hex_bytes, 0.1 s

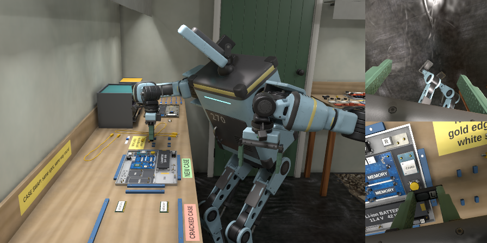R -141 506 1473, -1 100 0, -1 0 100, 35. L 258 439 987, 0 100 0, -90 0 43, 110. Base. Camera 591, 0 28 96, 100 -1 0

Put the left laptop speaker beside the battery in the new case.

77470080C800800800B64800800800800800800000800800800
